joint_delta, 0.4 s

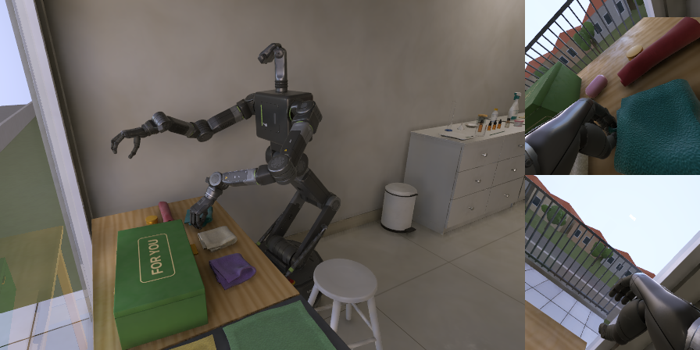R joints 66 17 -41 67 11 -55 38, 755 -172 1033, 50 -2 -87, 86 -4 50, 50, tips 15 14 125, 21 79 125, 4 79 125, -13 79 122, -28 82 110. L joints 56 26 -86 83 23 -58 71, 532 80 716, 0 0 -100, -100 8 0, 0, tips 17 -43 121, 21 -60 125, 4 -55 123, -13 -55 121, -27 -57 110. Torso joints 297. Base. Camera 1001 1274 1419, -53 -77 -35, -82 57 -1

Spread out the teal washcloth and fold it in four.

R500500500500500500500499t500500500i500499500r500500500l500499500 L502503501505504497498500t502478489i499519494m501506498r500502500l500502500 B500500500
